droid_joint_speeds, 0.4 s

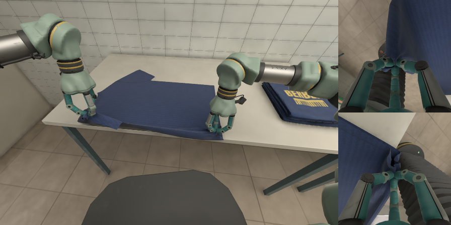R joints 97 49 -98 112 -109 108 41, 409 -225 69, -21 5 -98, -95 22 21, 2, tips 0 -10 143, 7 3 142, -8 3 143. L joints 108 42 -98 96 -113 126 -3, 464 241 158, -21 5 -98, 95 -22 -21, 2, tips 0 10 144, 8 -4 143, -8 -3 143. Torso joints 265. Base. Head -6 46. Camera 106 -8 501, 69 -7 -72, -10 -99 0

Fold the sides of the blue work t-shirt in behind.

[0.01, -0.08, -0.05, -0.27, 0.09, 0.09, -0.24, 0.95, 0.000, 0.000, 0.000, 0.000, 0.000, 0.000, 0.000, 0.000, 0.000, 0.07, -0.37, -0.24, -0.71, 0.04, 0.16, -0.50, 0.94, 0.000, 0.000, 0.000, 0.000, 0.000, 0.000, 0.000, 0.000, 0.000, 0.000, 0.000, 0.000, 0.000, 0.00, 0.00]
